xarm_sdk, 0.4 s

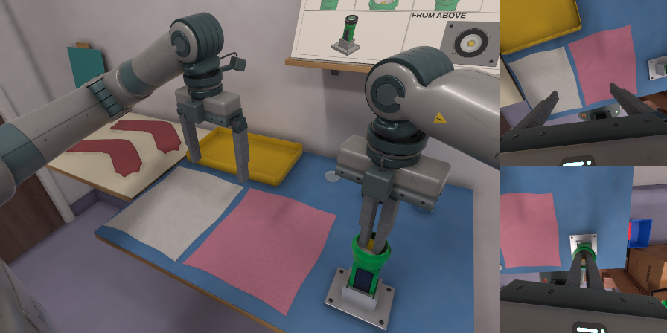R 504 -214 165, 0 0 -100, -6 -100 0, 11. L 508 121 186, 0 0 -100, 0 -100 0, 128. Base. Camera 143 -286 560, 62 53 -58, 61 -79 -8
right.set_servo_cartesian([504.1, -214.1, 165.0, 179.9, 0.0, -3.5])
right.set_gripper_position(72)
left.set_servo_cartesian([507.6, 120.9, 186.1, 179.9, 0.0, 0.0])
left.set_gripper_position(850)
base.move(0.0, 0.0, 0.0)

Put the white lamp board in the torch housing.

right.set_servo_cartesian([503.9, -214.0, 150.8, 180.0, -0.1, -3.5])
right.set_gripper_position(1)
left.set_servo_cartesian([507.5, 120.9, 186.1, 179.9, 0.0, 0.0])
base.move(0.0, 0.1, 0.0)
